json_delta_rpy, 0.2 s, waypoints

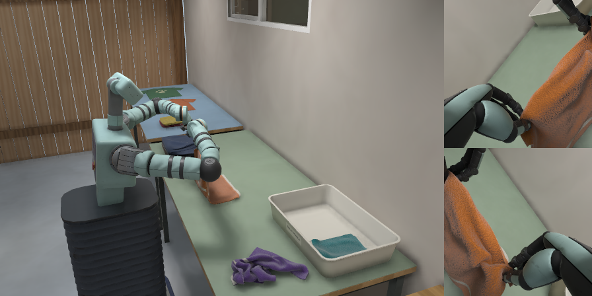R 456 -74 211, -12 0 -99, 97 20 -12, 0, tips 15 30 105, 18 45 106, 3 38 104. L 455 111 212, -12 0 -99, -98 17 12, 0, tips 16 -35 103, 17 -53 104, 3 -42 107. Base. Camera -59 -1574 939, 33 86 -38, 93 -37 -3

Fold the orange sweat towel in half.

{"right": {"position": {"x": 1.8, "y": 4.7, "z": -30.0}, "rotation": {"roll": 0.5, "pitch": -0.9, "yaw": 0.5}, "thumb": {"thumb_x": 1.9, "thumb_y": 33.8, "thumb_z": -17.1}, "index": {"index_x": -3.2, "index_y": -25.2, "index_z": -13.1}, "middle": {"middle_x": 1.1, "middle_y": -7.5, "middle_z": -4.5}}, "left": {"position": {"x": 6.5, "y": 2.8, "z": -30.0}, "rotation": {"roll": 0.0, "pitch": -0.7, "yaw": -0.4}, "thumb": {"thumb_x": 1.0, "thumb_y": -24.9, "thumb_z": -13.2}, "index": {"index_x": -0.7, "index_y": 11.8, "index_z": -4.0}, "middle": {"middle_x": 1.4, "middle_y": 14.5, "middle_z": -8.7}}, "base": {"forward": 0.0, "left": -0.1, "turn_left": 0.0}}
